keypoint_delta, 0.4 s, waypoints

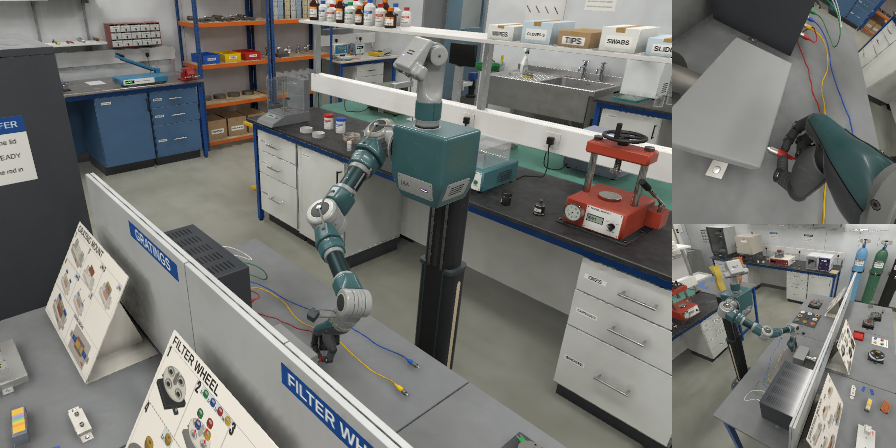R -26 917 1094, -7 96 -27, -49 20 85, 0, tips 18 35 106, 20 56 108, 7 46 63, -10 44 55, -22 42 51. Base. Camera 946, 0 42 91, 100 -1 0

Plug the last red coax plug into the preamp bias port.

R494500494493501504499499496t503513493i501489493m500500499r500500500l500500499 B500500500
